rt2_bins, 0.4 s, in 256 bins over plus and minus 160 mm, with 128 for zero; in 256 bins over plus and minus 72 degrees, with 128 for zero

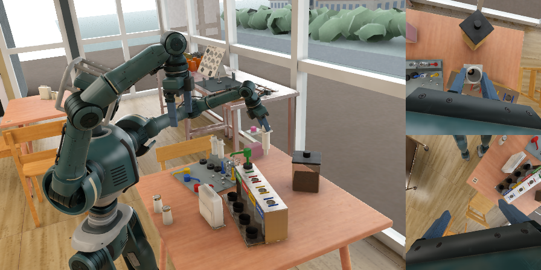R 406 -94 1466, 0 0 -100, 0 100 0, 110. L 561 495 1200, 32 24 -92, 59 -81 0, 34. Base. Camera 788 -996 1804, -31 87 -38, 95 30 -8

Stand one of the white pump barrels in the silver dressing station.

0 128 128 128 128 128 128 0 163 61 124 128 127 117 181 128 128 128
